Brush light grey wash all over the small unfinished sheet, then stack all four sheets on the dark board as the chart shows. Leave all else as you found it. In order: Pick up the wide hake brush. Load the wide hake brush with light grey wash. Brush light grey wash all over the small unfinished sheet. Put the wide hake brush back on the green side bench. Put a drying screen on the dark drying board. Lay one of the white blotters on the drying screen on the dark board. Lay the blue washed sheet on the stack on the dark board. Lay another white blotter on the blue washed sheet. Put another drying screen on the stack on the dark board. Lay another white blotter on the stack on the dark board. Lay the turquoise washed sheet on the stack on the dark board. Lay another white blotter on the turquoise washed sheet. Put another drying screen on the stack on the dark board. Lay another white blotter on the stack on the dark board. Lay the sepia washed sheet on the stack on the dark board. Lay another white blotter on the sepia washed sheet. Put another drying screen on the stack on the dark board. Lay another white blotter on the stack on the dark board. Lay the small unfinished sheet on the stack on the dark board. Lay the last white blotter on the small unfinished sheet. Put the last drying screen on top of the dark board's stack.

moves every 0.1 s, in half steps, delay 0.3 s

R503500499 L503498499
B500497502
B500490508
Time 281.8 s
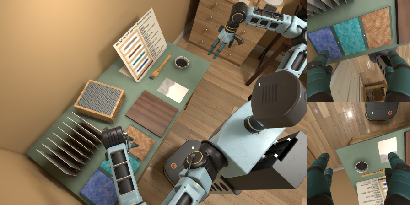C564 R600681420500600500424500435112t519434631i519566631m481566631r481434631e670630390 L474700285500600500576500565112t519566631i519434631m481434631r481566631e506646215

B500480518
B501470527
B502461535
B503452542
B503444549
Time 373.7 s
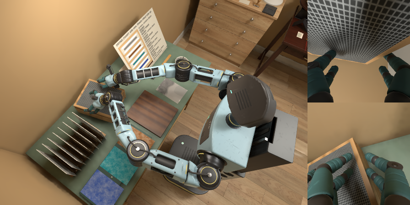C564 R432730396425562523555539574024t518480631i519520631m481523632r481480631e550692391 L420730361429567522483514402091t518555630i519447631m481447631r481553631e494685280

Rm500493498 L504474501
Rm500492498
Lt501494501
R504494495m500491498
hold
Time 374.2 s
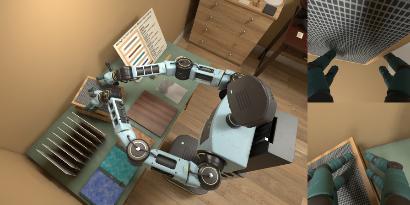C564 R432724396425562523555538574024t518480631i519520631m481523631r481480631e550690392 L420724361429567522483514402091t518554631i519447631m481447631r481553631e494681280

Rm500490498
hold
R505496493m500489497 L507496499t500494501
R516488481 L519488484t500493501
R528482468499498502500m500489497 L533482472503498499500
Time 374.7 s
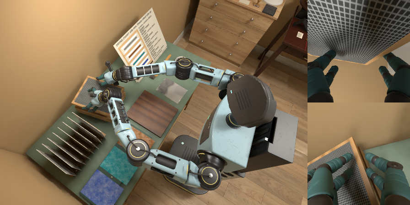C564 R432724396425562523555538574024t518480631i519520631m481522632r481480631e550690392 L420724360429567522483514402091t519554631i519447631m481447631r481553631e494681280

R530482469m500488497 L533480472
R522486477 L525486482t499493501
L514492493500498500500
Rm500489496
R502498494
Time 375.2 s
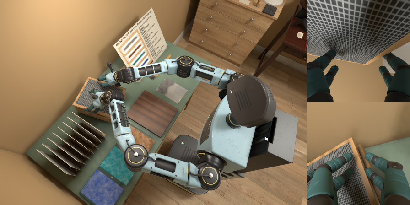C564 R435722393424561523554538575024t518480631i519520631m481521631r481480631e552690397 L424722356429567522484515402090t519554631i519447631m481447631r481553631e492680273

Lt500492502
Lt501492502
hold
Rm500489497 Lt501492501
B498500498
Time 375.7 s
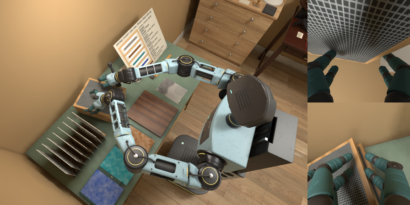C564 R436722392424561523554538575024t518480631i519520631m481520631r481480631e553690397 L424722356429567521484514402090t518554631i519447631m481447631r481553631e492680273

B496501497
B494501496
B493501495
B492501494
Lt500492500 B491502494
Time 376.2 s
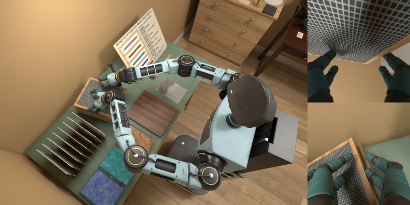C564 R437722393425561523554538575024t518480631i519520631m481521631r481480631e554690397 L425722357429567521484514402090t519553632i519447631m481447631r481553631e493680273

B490502493
Rm500488496 B489502493
B489501492
B489501492
B490502492
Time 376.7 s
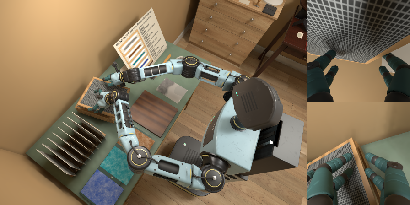C564 R443722394425561525556538573024t518480631i519520631m481521631r481480631e560690395 L430722358429567523481514403089t519553631i519447631m481447631r481553631e496680273

B490502493
B491502494
Lt500493501 B492501494
B493501495
B494501496
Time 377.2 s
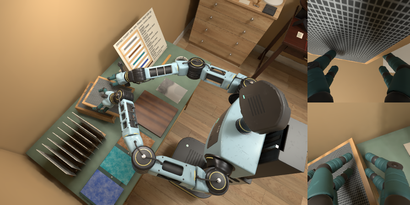C564 R450722395426561527558538572024t518480631i519520631m481520631r481480631e567690393 L436722359430567525479514403089t519553631i519447631m481447631r481553631e499680272

B495501497
Lt500493502
Rr500501499
Rm500488496 B499500499
B497500498
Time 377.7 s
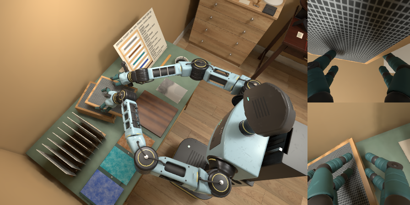C564 R454722395426561528559538571024t518480631i519520631m481520631r481480631e570690391 L439721359430567526478514404090t518553631i519447631m481447631r481553631e501680272

B496501497
Lt500492501 B495501496
B493501495
Rr500500501 B492501494
Rm500488496 B491502494
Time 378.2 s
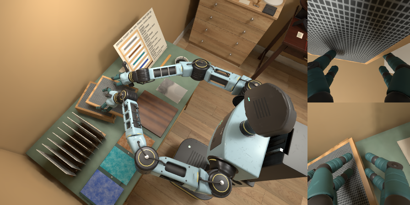C564 R456722395426561529559538571024t518480631i519520631m481520631r481480630e572690391 L441721360430567526477514404090t518554632i519447631m481447631r481553631e502680272

Lt501492500 B490502493
B489502493
Lt501492500 B489501492
B489502492
B490502492
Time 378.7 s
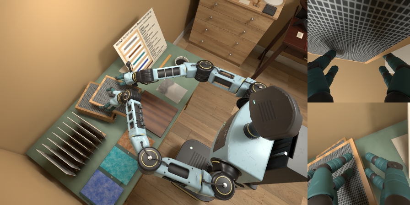C564 R461722396427561530561538569024t518480631i519520631m481520631r481480631e578690389 L446722361431567528475514404090t519553631i519447631m481447631r481553631e505680271

Lt500492501 B490502493
B491501494
B492501495
Rm500487496 B493501495
Lt499492502 B495501496
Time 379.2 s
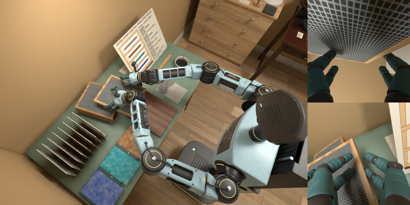C564 R468722396428561532563538568024t518480631i519520631m481520631r481480631e585690386 L452722361432567530472514405089t519553631i519447631m481447631r481553631e509680271

B496501497
Rr500500499
hold
Rm500488496 B499500499
B497500498
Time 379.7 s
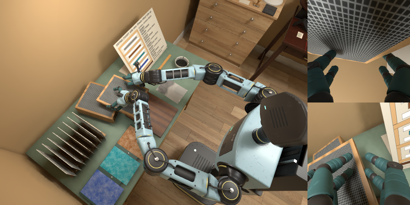C564 R471722396428561533564538567024t518480631i519520631m481520631r481480631e588690385 L455722362432567531471514405090t518553631i519447631m481447631r481553631e510680270

Lt501491501 B495500497
B494501496
B493501495
B491502494
Rr500501501 B490502493
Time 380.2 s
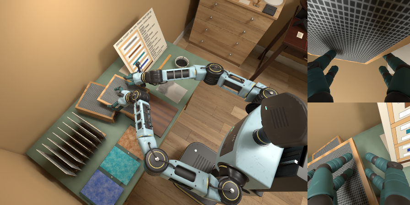C564 R474722396429561534564538566024t518480631i519520631m481520631r481480631e590690384 L457722362432567531470514406090t518553631i519447631m481447631r481553631e512680270

B490502492
B490501492
B489502493
B489502493
B489502493
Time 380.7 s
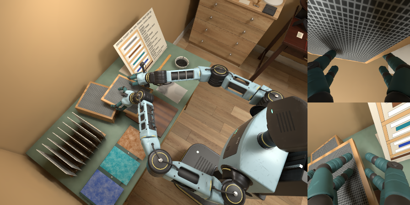C564 R480722397429561535566538565024t518480631i519520631m481520631r481480631e596690381 L462721363433567533468514406089t519553631i519447631m481447631r481553631e515680269

B490501493
Rm500489496r500500499 Lt500492500 B491501493
B492501494
B494501495
B495501497
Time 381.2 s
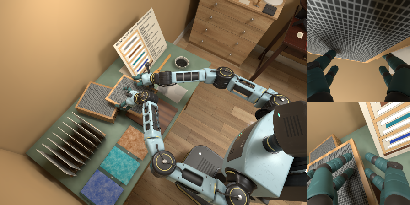C564 R487722396430561537567538563024t518480631i519520631m481520631r481480631e602690378 L468721363434567534466514407089t519553631i519447631m481447631r481553631e518680268

B496501498
hold
Lt501492501 B499500499
Lt501492502 B499500498
B497500497
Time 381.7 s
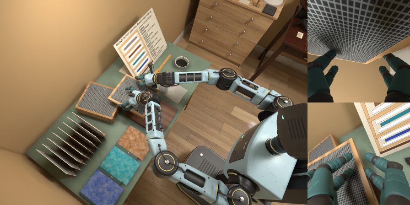C564 R490722396431561538568538562024t518480631i519520631m481520631r481480631e605690376 L471722363434567535465514408089t518553631i519447631m481447631r481553631e520680268

B496501497
Rr500500501 Lt500492501 B494501496
B492502495
B491501494
B491502493
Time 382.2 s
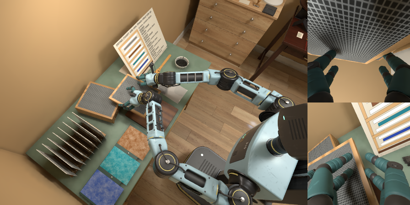C564 R492722396431561539569538562024t518480631i519520631m481520631r481480631e607690376 L472722363435567536464514408090t519553631i519447631m481447631r481553631e521680268

Lt499491501 B490502493
B489502492
B489501492
Lt500492501 B489501492
Rr500501499 B490502493
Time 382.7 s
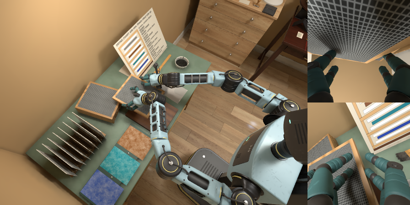C564 R498722396432561540570538560024t518480631i519520631m481520631r481480632e613690372 L478722363436567537462514409089t518553631i519447631m481447631r481553631e524680267

B490502494
Lt501492501 B491502494
B492501494
B494501495
B495501497
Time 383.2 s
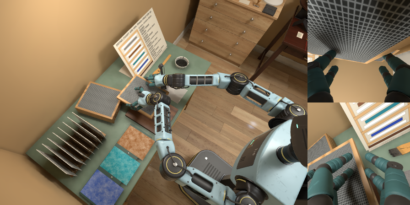C564 R505722395433561542572538558024t518480631i519520631m481520631r481480631e619690369 L484722363437567539459514410089t518553631i519447631m481447631r481553631e527680265

B497500498
hold
B499500499
Rm500488497 B497501498
B495501496
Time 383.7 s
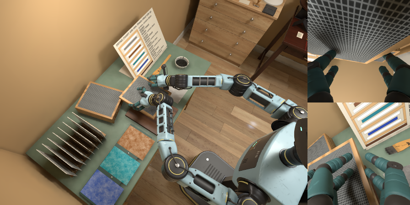C564 R508722395434561543572538557024t518480631i519520631m481520631r481480631e621690368 L486721363437567540458514410089t519553631i519447631m481447631r481553631e529680265

B493501495
B491501494
Rm500488496r500500501 B490502493
B490502493
B491502494
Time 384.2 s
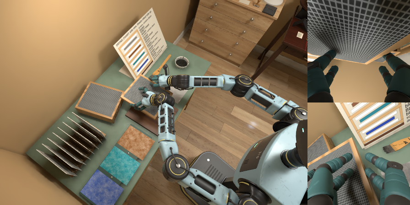C564 R511722395434561544573538557024t518480631i519520631m481520632r481480631e624690366 L489722363438567541457514411089t519553631i519447631m481447631r481553631e530680264

B492501495
Lt500492500 B494501496
B496500497
Rr500499499
hold
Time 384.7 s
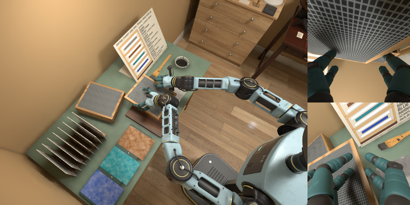C564 R516722394435561545574538555024t518480631i519520631m481520631r481480632e629690362 L494721363438567542455514412089t519553631i519447631m481447631r481553631e533680263

Rm500488495
Lt500493501
hold
Lt500492502
Rr500501500
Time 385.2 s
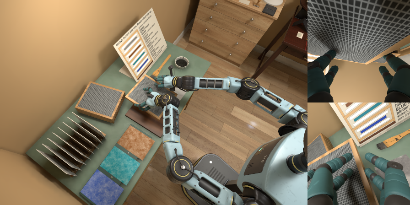C564 R517722394435561545574538555024t518480631i519520631m481520631r481479631e630690362 L495722363439567542455514412089t519553630i519447631m481447631r481553631e534680263

Rm500489496
hold
Rm500489497
hold
hold
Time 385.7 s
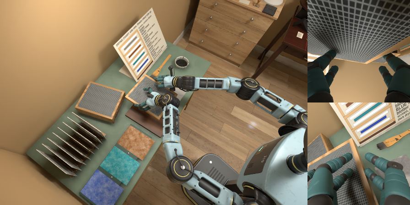C564 R517722394435561545574538555024t518480631i519520631m481520631r481479631e630690362 L495722363439567542455514412090t518553631i519447631m481447631r481553631e534680263

hold
R503522482500498500500r500501501 L511524489
R506546468500496500500 L515548474501496498500
R508568449 L517568453
R507572436497494501500 L516572440501494498500
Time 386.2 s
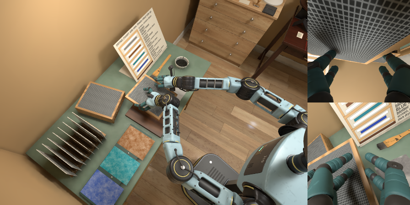C564 R517722394435561545574538555024t518480631i519520631m481520631r481480631e630690362 L495722363438567542455514412090t518553631i519447631m481447631r481553631e533680263

R505570422 L514570428
R505564418 L513564425t501492501
R505544435r500500499 L511546442
R502526458 L508526464
Rm500487496
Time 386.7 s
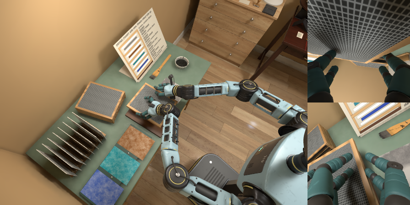C564 R518735383434561543573538557024t518480631i519520631m481521631r481480632e631696362 L497735352438567540457514411090t519553631i519447631m481447631r481553631e529685254

hold
Lt500492501
hold
R500500494 L506498502502500501500
R500510494 L506508502
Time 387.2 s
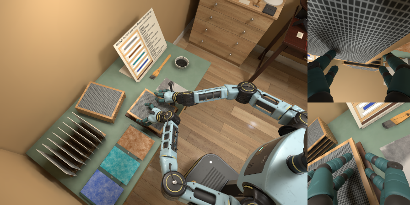C564 R518739379434562543573538557024t518480631i519520631m481520631r481480631e631698362 L497739347438567540457514411090t519553631i519447631m481447631r481553631e528686250

R502522494 L506522502
R502530494 L506530502t499492500
R500532494 L506532502e504510510
R500530494 L506528502
R500524494 L506524502t500492501
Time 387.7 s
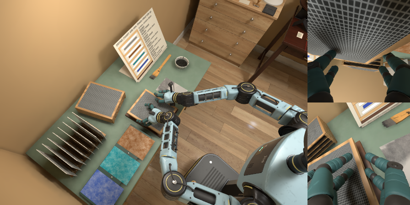C564 R518741379434562543573538557024t518480631i519520631m481520631r481480631e631699361 L497741347437567540457514411089t519553631i519447631m481447631r481553631e528688250

hold
R500506494
hold
Lt501492502
L506498502
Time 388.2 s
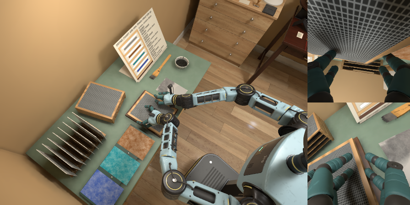C564 R518746379434562543573538557024t518480631i519520631m481520631r481480631e631701360 L497746347437567540457514411089t518553631i519447631m481447631r481553631e528689251

hold
R501498496 L504498501
R504496500 L501498498
R507494505 L499496493
R510490508 L496492490t501492501
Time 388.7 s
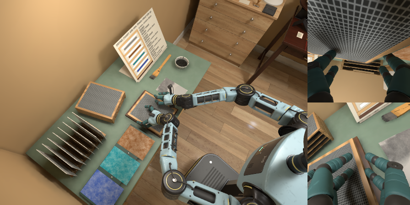C564 R518746379434562543573538557024t518480631i519520631m481520631r481480631e631701360 L497746347437567540457514411090t518553631i519447631m481447631r481553631e528689251

R509486510 L496486490
R509474510 L496474490
R509462510m500494498r500501500 L496462490t500498500
R510450508m500497499 L496450488
R510444508m500501500 L496442488t500501499
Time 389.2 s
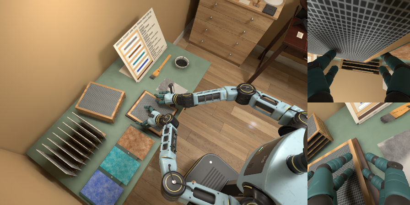C564 R519745380434562542572539557024t518480631i519520631m481513629r481479631e632701362 L496745345438567541457514411084t519548632i519447631m481447631r481553631e527688249

R510438508m500507502 L496438490t499505499
R509438510m500509503 L495438491t499506499
R507452505m500508502 L498452495
L500472496
hold
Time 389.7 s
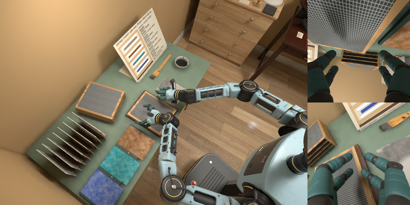C564 R521735382434562542572539557024t518480631i519520631m481515630r481480631e634697364 L495734344438567541457515411087t519551631i519447631m481447631r481553631e526684246

hold
hold
hold
hold
R504498501
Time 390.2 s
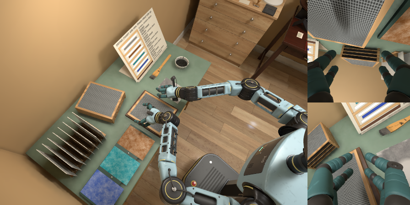C564 R521731382434562542573539557024t518480631i519520631m481520631r481480631e634695365 L494731343438567541457515411089t518553631i519447631m481447631r481553631e526683245

R506498502 L503498499
hold
hold
hold
hold
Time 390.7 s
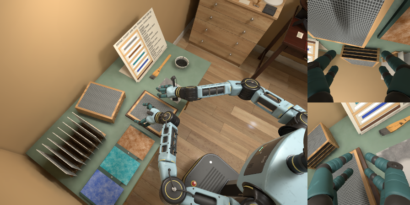C564 R521731383434562542572539557024t518480631i519520631m481520631r481480631e635695365 L494731343438567541457515411089t518553631i519447631m481447631r481553631e526683245

R545484507500506496500 L480498481501496509500t500488500i500512500m500513500r500487500
R588470516497512492500 L459498462501494518500e495500476
R625456522496518488500 L440498446502492527500t500488500i500512500m500512500r500488500e492498467
R641450525495520485500 L433496441503490529500t500488500i500512500m500512500r500488500e492500460
R645448526493520484500 L430496437504490532500t500488500i500512500m500512500r500488500
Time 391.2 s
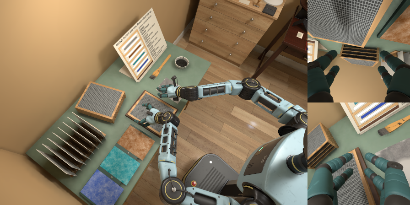C564 R526730384435563544574538555024t518480631i519520631m481520631r481480631e638694368 L492731341435565540458513410073t518544631i519455631m481455631r481544631e526683243

R647450527494520483500 L428498439504490532500t500488500i500512500m500512500r500488500
R646450529494520483500 L427498436504490532500t500488500i500512500m500512500r500488500
R646448529494520483500 L427498436504488532500t500488500i500512500m500512500r500488500
R648450528495518485500 L429498437504488532500t500493500i500512500m500512500r500488500
R648448528496512490500e614468516 L429498437504488532500t500495500i500506500m500505500r500495500
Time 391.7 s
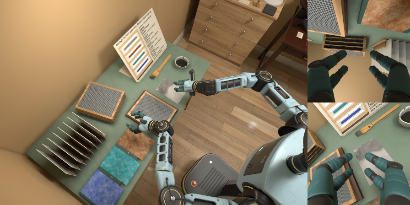C564 R552721389447569549583533544024t518480631i519520631m481520631r481480631e656690377 L478730330421549537462508408038t518526631i519472631m481472631r481528631e524684235

R650450528497508492500 L428498439504490532500t500497500i500505500m500505500r500495500
R650450528 L427498436502490533500t500494498i500508497m500507497r500493497
R648452528 L429498437502490533500t500499500i500502500m500501500r500499500
R648450528 L431500440503490531500m500500501r500500501
R647450525 L449498456504492523500m500499501r500501501
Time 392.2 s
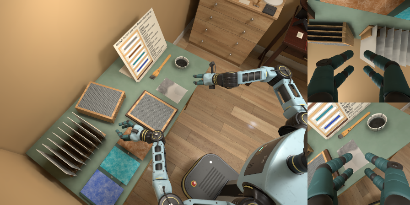C564 R580711394455573551588529537024t518480631i519520631m481520631r481480631e679685380 L463730318411531532467503406016t518516631i519484631m481484631r481516631e524687229

R642454523 L472500474
R606466515
R565478509
hold
hold
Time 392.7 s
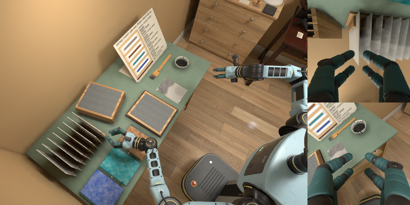C564 R607703399455574551589529536024t518480631i519520631m481520631r481480631e705681374 L454729310406518528471500404016t518516631i519484631m481484631r481516631e524689227

hold
hold
L477504504503500508500
L452510511505502515500e502516542
R501500498 L439514518504502517500
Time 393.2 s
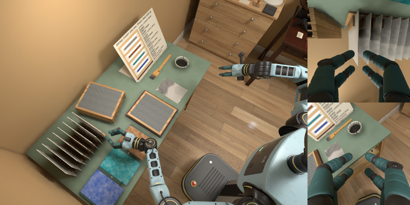C564 R610702400456574551589528536024t518480631i519520631m481520631r481480631e708680372 L454730310406518528472500404016t518516631i519484631m481484631r481516631e524689227

L438512525504502512500
L444510527501500507500
L451504525
L467500519
L483500510
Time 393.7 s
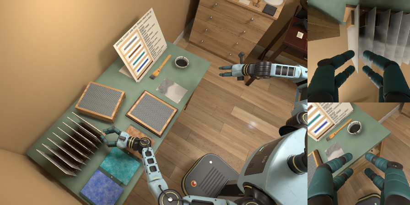C564 R610702400456574551589528536024t518480631i519520631m481520631r481480631e708680372 L444732314405510529471500404016t518516631i519484631m481484631r481516631e525693235

hold
hold
hold
hold
L501498498
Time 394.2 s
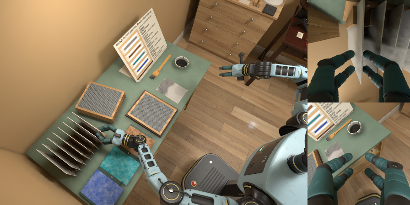C564 R610702399456574551589528536024t518480631i519520631m481520631r481480631e708680372 L439732317405509529471500404016t518516631i519484631m481484631r481516631e526694240

hold
L499498497
hold
hold
hold
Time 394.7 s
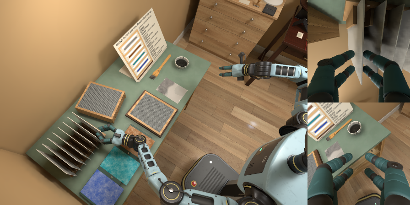C564 R610702400456574551589528536024t518480631i519520631m481520631r481480631e708680372 L439732317405509529471500404016t518516631i519484631m481484631r481516631e526694240

Lt500495500i500506500m500505500r500495500
hold
Lt500495500i500506500m500505500r500495500
Lt500495500i500506500m500505500r500495500
Lt500495500i500506500m500505500r500495500
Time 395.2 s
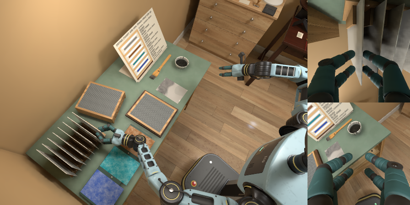C564 R610702399456574551589528536024t518480631i519520631m481520631r481480631e708680372 L439732317405509529471500404009t518513631i519488631m481487631r481513631e526694240

Lt500495500i500505500m500505500r500495500
Lt500499500i500502500m500501500r500497500
Lt500493497i500511495m500509496r500491496
Lt500488493i500520489m500518490r500483490
Lt500484491i500525484m500524486r500477486
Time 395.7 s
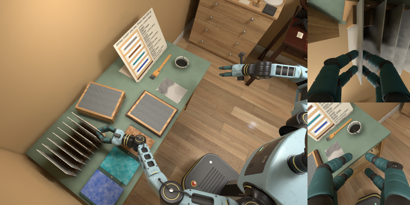C564 R610702399456574551589528536024t518480631i519520631m481520631r481480631e708680372 L439732317405509529471500404000t518508632i519492632m481491632r481508632e526694240

Li500524485m500522487r500478487
Li500523486
hold
hold
L503496497500502500500
